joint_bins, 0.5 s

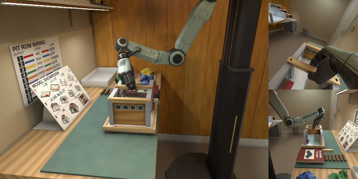R joints -7 21 91 43 -111 -53, 513 197 204, -31 3 -95, 13 99 0, 18, tips 20 38 149, 31 75 150, 9 75 150, -14 52 68. Torso joints 840. Base. Camera 431 1238 581, 7 -93 -36, -100 -6 -3

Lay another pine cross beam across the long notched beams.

128 127 124 127 131 124 7 128 128 128 128 128 128 128 128 128 128 128 128 128 128 128 128
